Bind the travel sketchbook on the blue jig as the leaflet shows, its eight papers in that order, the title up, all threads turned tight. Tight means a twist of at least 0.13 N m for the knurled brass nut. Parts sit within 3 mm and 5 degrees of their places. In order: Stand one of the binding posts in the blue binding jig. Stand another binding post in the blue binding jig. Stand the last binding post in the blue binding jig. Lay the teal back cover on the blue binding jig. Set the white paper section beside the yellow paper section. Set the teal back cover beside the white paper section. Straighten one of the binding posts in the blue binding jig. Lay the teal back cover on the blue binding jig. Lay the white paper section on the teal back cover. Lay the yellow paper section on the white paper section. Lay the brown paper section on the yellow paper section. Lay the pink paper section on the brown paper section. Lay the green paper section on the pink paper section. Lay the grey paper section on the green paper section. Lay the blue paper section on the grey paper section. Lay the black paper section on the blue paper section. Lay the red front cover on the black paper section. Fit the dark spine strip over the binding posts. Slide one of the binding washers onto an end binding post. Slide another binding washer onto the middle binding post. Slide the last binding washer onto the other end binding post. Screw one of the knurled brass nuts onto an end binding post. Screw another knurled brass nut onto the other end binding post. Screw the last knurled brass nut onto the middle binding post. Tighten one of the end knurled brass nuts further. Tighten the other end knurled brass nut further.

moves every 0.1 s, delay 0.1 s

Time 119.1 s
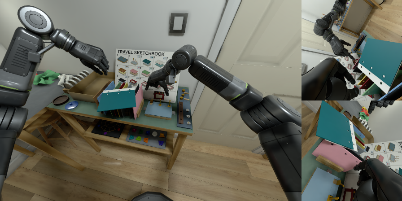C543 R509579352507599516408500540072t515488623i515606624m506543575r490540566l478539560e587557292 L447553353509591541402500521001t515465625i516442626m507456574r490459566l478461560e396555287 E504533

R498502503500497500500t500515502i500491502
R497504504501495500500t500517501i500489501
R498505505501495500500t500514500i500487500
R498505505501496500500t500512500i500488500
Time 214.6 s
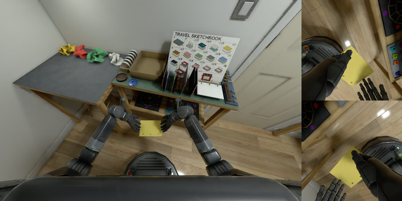C555 R511657319404528501528596500029t555604574i526641600m504653602r483645597l460622585e576627245 L493657319596529500529404500029t556396574i526359600m505347602r482355597l460377585e425626246 E500552

R494464501 L506464501
R494463502i500500499 L506463502
R494464503 L506463503m500516514
R494464504 L506465504
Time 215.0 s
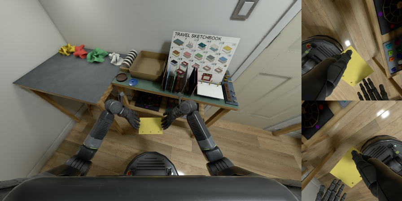C555 R511644319404528501528596500029t555604574i526641600m504653602r483645597l460622585e577626248 L493644320596529500529404500029t556396574i526359600m504347602r482355597l460377585e424625249 E500552

R494464505i500504495 L506465505
R494464505m501485513 L506464506m500516515
R494464506e498495517 L506464506
R494465506e508491521 L506465506m501516515
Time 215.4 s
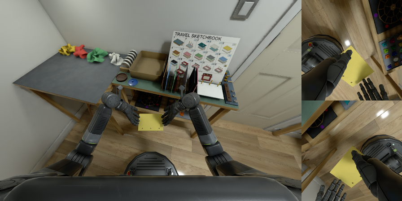C555 R510632321404528500528596500028t555604574i526640601m504654601r483645597l460622585e577624254 L493632321596529500529404500029t556396574i526359600m504347602r482355597l460377585e424623255 E500552

R494464506i501503496e518486524 L506465506e495491520
R495465506e517486524 L506465506e490488522
R495464506m500484515e511486523 L505464506e484484524
R494465505e510485522 L505465505e487484522
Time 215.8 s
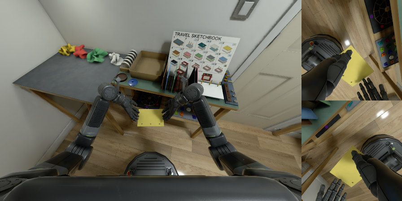C555 R510619324404528501528596500029t555604574i526641601m505654601r483645597l460622585e582619263 L494619324596529500529404500029t556396574i526359600m505346601r482355597l460377585e422619264 E500552

R494464504e511484522 L505464505e485481523
R495464504m500483516e514481522 L505464505m499517515e489482521
R495464504e509483521 L505464504e492483521
R495464503e508482520 L505464504e492481520
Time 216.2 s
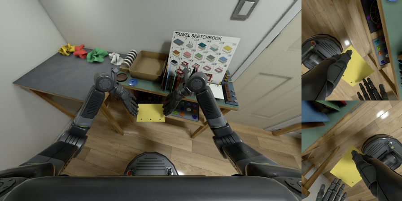C555 R510607326404528500528596500029t555604574i527641601m505654600r483645597l460622585e587612273 L494607326596529500529404500029t556396574i526359600m505346601r482355597l460377585e417611273 E500552

R495465502e508481519 L506465503e494481519
R495464502m500482517e506481518 L506464503e493480519
R495464503m500481517e507479518 L505464502m500517515e493479518
R494465502e506479518 L505464503e495479517
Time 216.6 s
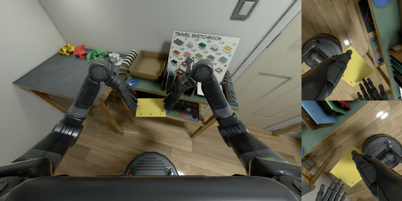C555 R510594328404528500529596500029t555604574i527641601m505655600r483645597l460622585e590603282 L494594328596529500529404500029t556396574i526359600m504347602r482355597l460377585e414603282 E500552

R494465502m500481517e506478517 L505464503e493477517
R495465502m500481517e507476516 L506465502e494477516
R495464502e504477515 L505464502e495477515
R495463502m500480518e504476514 L506464502m500517516e495475514
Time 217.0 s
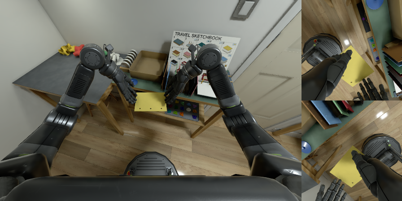C555 R510582329404529500529596500029t555604574i527641601m504654601r483645597l460622585e593593289 L494582329596529499529404500029t556396574i526359600m504346601r482355597l460377585e411592289 E500552

R494465502e505475513 L505465503e496476513
R495468502e505477511 L505467502m500518516e499479511
R495472501e504481508 L505471502e499483509
R495482500e502491504 L506482500e499491504
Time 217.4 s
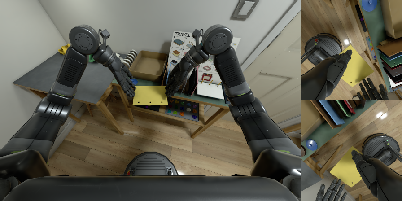C555 R510570331404529500529596500028t555604574i527641601m504653603r483645597l460622585e595582295 L494570331596529499529404500030t556396574i526359600m504345600r482355597l460377585e409582295 E500552

Lm500519517
Rm500481516
Lm500520518
hold
R499499503 L510498504
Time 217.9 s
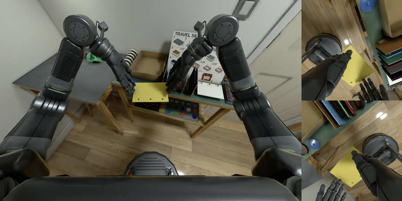C555 R510565331404529500529596500028t555604574i527641601m504653602r483645597l460622585e596578297 L494566331596529499529404500029t556396574i526359600m504346601r482355597l460377585e408578297 E500552

R507499510500501505500 L517498511500501495500
R514500516500502505500 L524499518m500521518
R517500519500502505500m501482516 L528499521500502495500m500521518
R517500520501502505500 L528499522m500521518
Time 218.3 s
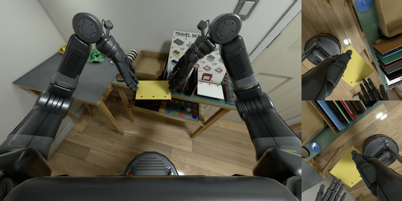C555 R515566336404529501529596500028t555604574i527641600m504653602r483645597l460622585e598577296 L498566336596529498529404500029t556396574i526359600m504346601r482355597l460377585e412577299 E500552

R516499520501502505500 L528499521501502495500
R516499519501503505500 L527499521
R516499519 L527499521500501495500
R517499520500502505500 L527499521500501495500
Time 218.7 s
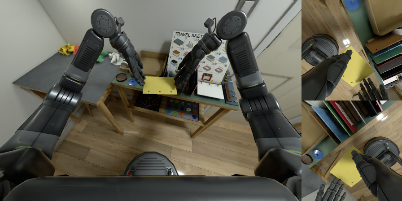C555 R523566343404528504528596499029t555604574i527641600m505654602r483645597l460622585e600576295 L506566344596529496529404499029t556396574i526359600m504347602r482355597l460377585e420574303 E500552

R517500520500502505500 L528500521500502495500
R516500520 L527499521
R516499520501503504500 L527499521500501495500e523490508
R516499520 L527498521500501495500e520485508
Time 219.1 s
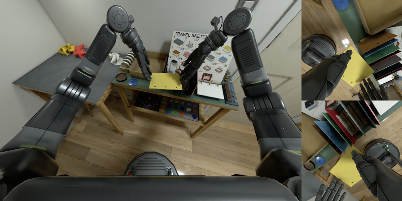C555 R532567351404528506528596498029t555604574i527641600m505654602r483645597l460622585e602575294 L514567353596529493529404498029t556396574i526359600m504347602r482355597l460377585e429571307 E500552

R516499520501503504500 L527499520500502495500e521484507
R516499520 L527499520
R516499521501502505500m500481516 L527499521500502495500m500519517
R516500520501502505500 L527499521
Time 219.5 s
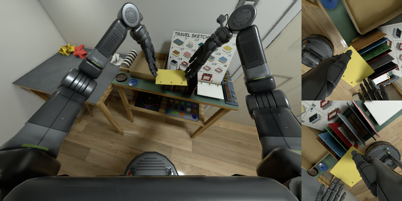C555 R540567359404528508528596498029t555604574i527641600m505654602r483645597l460622585e603572295 L522567361595528491528404498028t556396574i526359600m504347603r482355597l460377585e437564310 E500552

R515500521501502504500 L527498521501501496500m500519516
R513501519501502504500 L526500518501501496500m500519516
R511504517501502504500 L523503516
R506507512 L518507511500501495500e522489501
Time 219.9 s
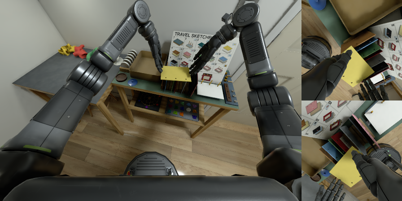C555 R548568367405528511528596497028t555604574i527641600m505653603r483645597l460622585e602569296 L530568370595529489529404497028t556396574i526359600m504348603r482355597l460377585e449557312 E500552

R501508507m499482515 L514508506e512494500
R496510503m499483515 L509508502m500517515
R494511501 L507509499
R494508500m500483515 L506506498
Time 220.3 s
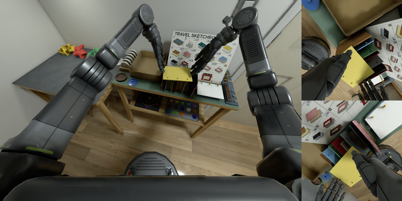C555 R551572370405528512528596497028t555604574i527641600m504653603r483645597l460622585e602569296 L533572373595529488528404496028t556396574i526359600m504347603r482355597l460377585e454553312 E500552

R494503499 Lm501517515
L505499497
hold
Rm500483515
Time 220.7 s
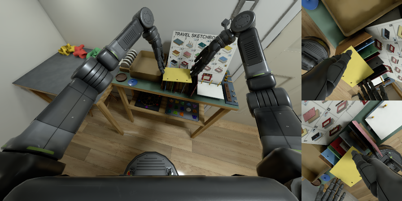C555 R551573370405528512528596497028t555604574i527641600m504653602r483645597l460622585e602570295 L533574373595528488528404496028t556396574i526359600m505347603r482355597l460377585e454554311 E500552

R493499499 Lm500517514
R493500499 L505499497e500500501
R493502499m500484515 L505500497m500516514e499500501
R493502499 L505501497e499501501
R493503499 L505501497e499502500
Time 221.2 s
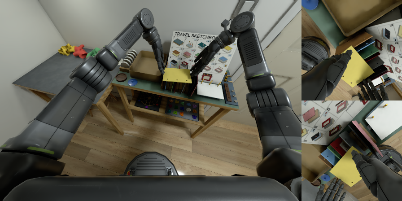C555 R551574370405528512528596497029t555604574i527641600m504653602r483645597l460622585e602570295 L533575373595528488528404496028t556396574i526359600m504347602r482355597l460377585e453553312 E500552

R494502499m501483515 L504501498e499501500
R494502499 L504500497e499501501
L504500497
hold
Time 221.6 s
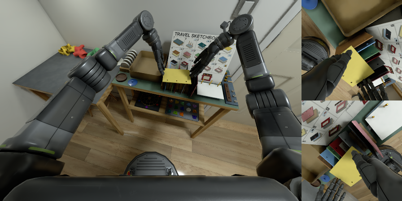C555 R551576370405528512528596497028t555604574i527641600m505653603r483645597l460622585e602571295 L533576373595528488528404496029t556396574i526359600m505347602r482355597l460377585e452553312 E500552

hold
R496498499m499484514 L502498498
R499498499 L500498498
R501497498m499485513 L497497498m499515514
R502497498m499487512 L496496498
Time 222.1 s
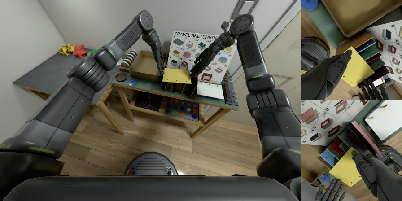C555 R552576370405527512527596497027t555604574i527641600m504651605r483645597l460622585e603571295 L532576373595528488528404496028t556396574i526359600m505349604r482355597l460377585e451553312 E500552

R503496498m500488510 L495495499m500512511
R504494498m500489509 L494493499499500496500m500512510
R506488497500500504500m500490508 L492488499499500496500
R508482496501500505500m500491507 L489481498499500495500m500508507
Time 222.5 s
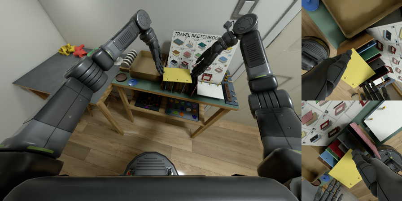C555 R554574370404526512526597497025t555604574i527641600m504645610r483645597l460622585e604571294 L530575373596526488526403497024t556396574i526359600m504355611r482355597l460377585e449553312 E500552

R512478491501500506500 L484477494500500494500m500505504
R516477484501501505500i500500499m500496503e518494488 L478476489500500494500m500502502
R522476474501501505500m500504497e527493480 L470477481500500494500m500496496
R525476467501500505500m500511490e530495474 L465477476499500495500m500490491
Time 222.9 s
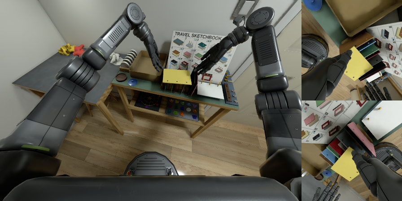C555 R559566366403520513520598498021t555604574i527640601m504638616r483645597l460622585e607569292 L524566371597520488520402497022t556396574i526359600m504360615r482355597l460377585e443554312 E500552

R528476463501499506500i500504495m500512489e531494471 L463477472499500495500m500490491
R526478464500499505500m500509492e529492470 L464477472499500495500m500491491
R523481469500500504500m500505496e524492473 L468481475499500495500
R517484475500500504500m500503497 L474484480500501496500
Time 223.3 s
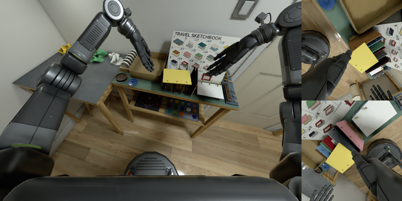C555 R570558353402513513513599498027t555604574i526640601m504652604r483645597l460622585e619567281 L511558361598514488514401498028t556396574i526359600m504349604r482355597l460377585e426558309 E500552

R510490485 L485491488
hold
hold
L499499500
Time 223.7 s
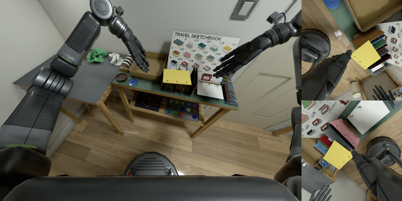C555 R574555349401510513510599498028t555604574i526641601m504654602r483645597l460622585e624566276 L506555357599511487511401498029t556396574i526359600m504347602r482355597l460377585e418559307 E500552

hold
hold
R498498498
R498498498 L498498498
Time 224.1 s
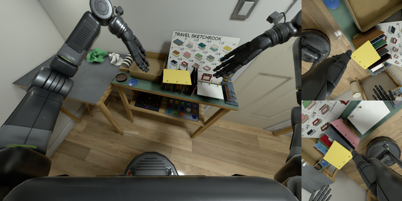C555 R574555349401510513510599499029t555604574i526641601m504654602r483645597l460622585e624566276 L506555357599511487511401498029t556396574i526359600m504347602r482355597l460377585e418559307 E500552

R497497498
hold
hold
R499499499
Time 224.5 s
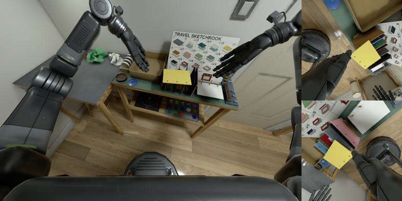C555 R573555348401510513510599499029t555604574i526641601m504654602r483645597l460622585e624566276 L506555357599511487511401498029t556396574i526359600m504347602r482355597l460377585e418559307 E500552

hold
Lt501500500i500499499
Lt513511506i497506506m500512511r500503504l500500501
Lt522537523i493516514m499553524r501533521l501510509
Lt510567540i491525518m501595503r505582514l508551519
Lt473587544i492525516m502592462r507597474l516579495
Lt440582528m502555452r506568452l516568467
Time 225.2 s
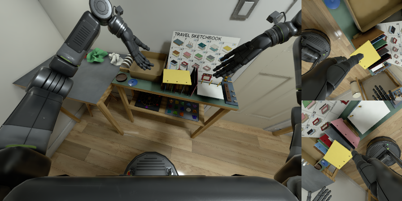C555 R573555348401510513510599499029t555604574i526641601m504654602r483645597l460622585e624566276 L506555357599511487511401498026t576428596i520373613m504402626r484393619l462393597e418559307 E500552

Lt447554510i498512506r503524459l517532458
Lt474525499l507505476
Lt491510497m500500495r500501493
Rt501500500i500502497 Lt495504499r500500495l500500497
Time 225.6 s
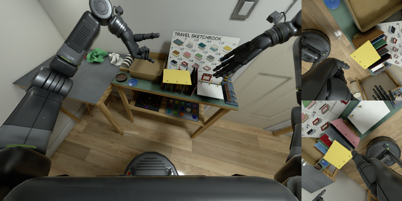C555 R573555348401510513510599499029t555604574i526641601m504654602r483645597l460622585e624566276 L506555357599511487511401498069t520509624i515393623m506457578r490460571l479461562e418559307 E500552

Rt514488507i499497504m500496504r500499501 Lr500499497
Rt523462524i497484514m500485513r501492508l501499502 Lr500500499
Rt509432541i496477518m500472519r503484514l504496505
Rt471412544i496475516m500463518r504472519l508489512
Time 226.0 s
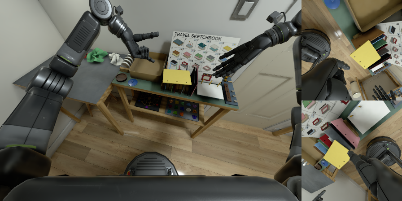C555 R573555348401510513510599499035t569592582i525636606m504648607r483643600l460622586e624566276 L506555357599511487511401498073t515513623i515394623m506456574r490460567l478461560e418559307 E500552

Rt441418527i498484509m500470510r504472516l510483515 Lr500500499
Rt452452510i499488505m500481504
Rt475474498i500495502r501489504l504493505
Rt493490498m500497501l501498501
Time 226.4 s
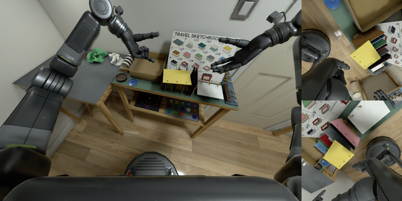C555 R573555348401510513510599499096t527498626i521608623m504610624r487612620l471606601e624566276 L506555357599511487511401498072t515512623i515394623m506456574r490460566l478461560e418559307 E500552

Rt493495498
Rt494498499
hold
hold
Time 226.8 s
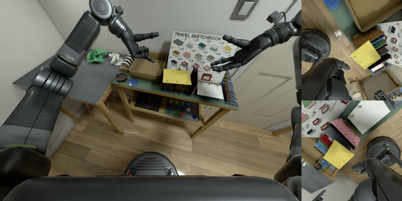C555 R573555348401510513510599499096t516488623i521604625m504607625r488607621l472601604e624566276 L506555357599511487511401498072t515512623i515394623m506456574r490460566l478461560e418559307 E500552

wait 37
Rl500502499
hold
hold
hold
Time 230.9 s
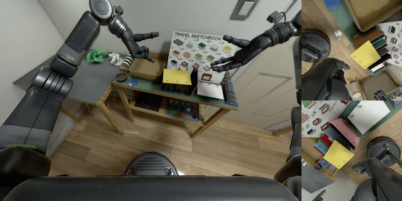C555 R573555348401510513510599499096t515488623i521604625m504607625r488607621l472604602e624566276 L506555357599511487511401498072t515512623i515394623m506456574r490460566l478461560e418559307 E500552

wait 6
R502504502503500496500t500507502i500497501m500496500r500496500l500497502 L500502497504503501500t500494502i500510502
R505510505506501492500t500512502i500491501m500490500r500490500l500493504 L502505495509507502500t500489502i500516502
R508514507508501489500t500515501i500489500m500488500r500488500l500491505 L504507493513510504500t500487501i500516501
R509515508508501488500m500488500r500488500l501491504 L505507493514511504500t500489500i500512500
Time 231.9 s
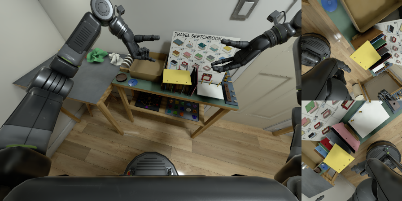C555 R575558350402516514517599503088t515495625i521597627m504600625r488600621l472600605e624566276 L506557356597514483513401490058t515504625i515407626m506456574r490460566l478461560e418560307 E500552

R510515508508501487500t500506500i500496498m500488500r500488500l501490504 L504506492515512505500t500492499i500512500
R511516508509501486500i500494499m500488500r500488500l500491502 L504507491516513505500t500490500i500512500
R513516508509500485500t500501498i500489500m500488500r500488500l500489501 L503507490517514505500t500488500i500512500
R515517508509499484500t500507499i500488500m500488500r500488500l500489500 L504508489518516506500t500488500i500512500
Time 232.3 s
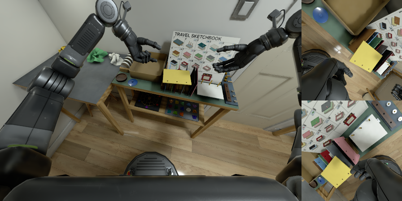C555 R579565354406531517533593514067t515504625i521588625m504585625r488585621l473587610e625565274 L508560353592525471516406469038t515492625i515422625m506456574r490460566l478461560e419559307 E500552

R516517509509499483500t500510500i500488500m500488500r500488500l500489500 L503508489518517506500t500490500i500512500
R517517508510498481500t500511500i500488500m500488500r500488500l500488500 L503508488518518507500t500491500i500512500
R519516508510497480500t500511500i500488500m500488500r500488500l500489500 L502509488519519507500t500491500i500511500
R521515507510497479500t500511500i500488500m500489500r500490500l500489500 L502509487520520508500t500489500i500506500
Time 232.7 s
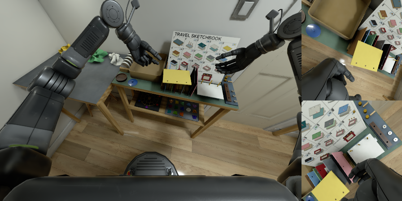C555 R586572357415549520553581526041t515515625i521572626m504570626r488570622l472572609e626565272 L509564349582541459513418444018t515479625i515436626m506457574r490460566l478461560e419559307 E500552

R522514507510496478500t500511500i500494500m500494500r500495500l500495500 L501510487520522508500t500488500i500504500e499494501
R523513507510495477500t500511500i500494500m500496500r500497500l500496500 L501510487520523509500t500499499i500503499
R525512506509494475500t500501500i500498500 L500511487521524509500t500496498i501507498m500500499r500499499l501499499
R526510506509493474500t500507498i500493499m500497499 L499510487521525510500t500496500i500501500m501500500r500499500l501500500
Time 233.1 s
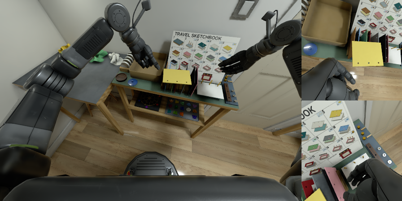C555 R596579361431569523571558539019t515528625i521563626m504561626r488562622l472564609e628564270 L509569344563561451502437423006t515470624i516442625m506456574r490460566l478461559e419557307 E500552

R527509505508492473500t500504500i500498500m500500499 L498512487521526511500t500495499i500503499
R527507504508491472500t500507499i500497499m500499499 L497512488521528511500t501491498i501506498m500500497r500500498l500500498
R527505504507490471500t501511497i500495498m500498499 L497513488520529512500t500500501i500497500m499500500r500501500l500500501
R526503503506490470500t500499500i500501500m500501501 L497512490520529512500t500500501i500499500l500500501
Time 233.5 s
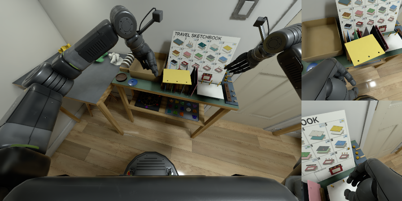C555 R607583363456586525581526552011t515533624i521559625m504560625r488561622l472563609e629563267 L508575340535581454479459411000t515463623i517448624m506456573r490459565l479461558e419556308 E500552

R526501502505489468500t500503499i500499500m499500500 L496513491520530513500t500497499i500502499m500500499r500500499l500500499
R525499501504488467500t499496502i500504501m500502501e506494489 L496513492521531513500t501489496i501510497m501500497r500500497l501500497
R525496501503488467500t500501500i500501500m500499500 L495513493520532514500t500501501i499496502m500500501r500500501l500500501
R523493501502488467500t499497501i500503500m500501500 L495512495520532515500m500500502r500500502l500500502
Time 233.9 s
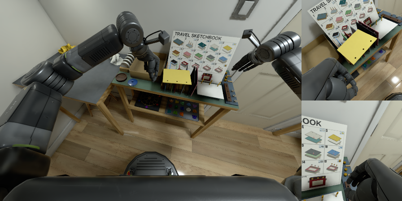C555 R619585364491596526575489565010t515535624i521559625m504560625r488561622l472563609e631562264 L506581337504595470450476417000t516460622i517449623m506456571r490460563l479461557e420555308 E500552

R520492500501487466500i500501501 L496512496519532516500r500500502l500500502
R518491500500487465500m500501500 L496512497519532516500m500500501e502492501
R516488499500487464500 L497511498519532516500i500499500e502491501
R513486499499487465500 L497510500518532516500
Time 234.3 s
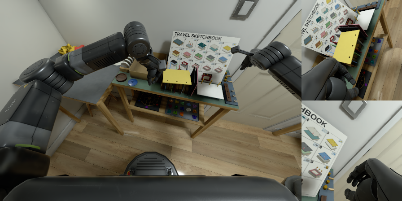C555 R629582365529591529551460576013t515533624i521560626m504560625r488561622l472563609e633561260 L503586337477597499423481439000t515465625i516442626m506456574r490460566l479461560e421553308 E500552

R509485498498487464500 L498510500518533517500
R507485498497487464500 L499509501518533518500
R503484498497487463500 L501508502518533518500
R500484497496488463500 L502508502517531518500
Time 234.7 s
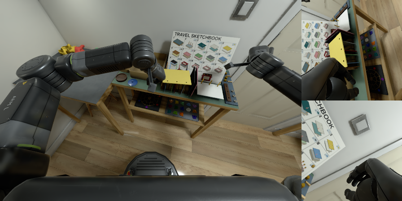C555 R634576365562570535514446583013t515533624i521560626m504560625r488561622l472563609e634560257 L502589340463586535409472470001t515465625i516442626m506456574r490460566l479461560e421551309 E500552

R496484497496489462500 L503507503517531518500
R493484496496489462500 L505506503516531518500
R490485495496489463500 L506506502516530518500
R487485495496489463500 L507506501516529519500e507489502
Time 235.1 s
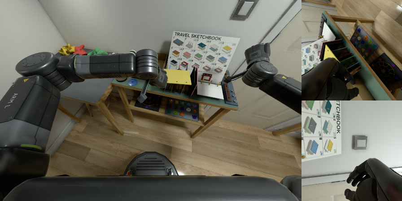C555 R634569365583535543476453585013t515533624i521560626m504560625r488561622l472563609e636559253 L504591342465566566411454499001t515465625i516442626m506456574r490460566l479461560e423548309 E500552

R484486494496490464500 L508505501516529518500
R481487494496491464500 L509504501515528518500
R479489493497491465500 L510504500515526517500
R477491492497491465500 L511504499515525517500
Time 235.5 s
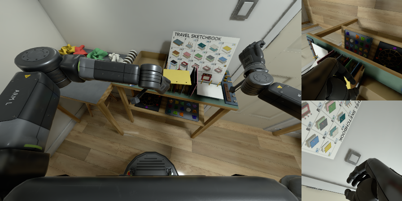C555 R628563363584497553447477582013t515533624i521560626m504560625r488561622l472563609e637558249 L508593344481543588429432518001t515465625i516442626m506456574r490460566l479461560e425545310 E500552

R475493491498492466500 L511503497514524517500
R474494490498492466500 L512503497514524517500
R473496489499492467500 L512502496513523516500
R472497488499492468500 L512503495513522515500
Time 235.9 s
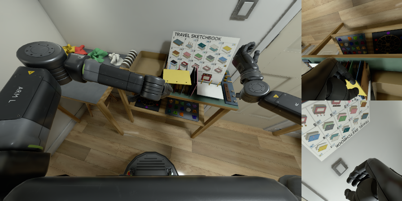C555 R618559360569464563435506575013t515533624i521560626m504560625r488561622l472563609e637556246 L514594344503523597453414522001t515465625i516442626m506456574r490460566l479461560e429542311 E500552

R471500487500493469500 L511502494512520514500
R471501487500493470500 L511502494512519513500
R471502486501493471500 L511501493512518513500
R472503486501494473500 L510501492512517512500
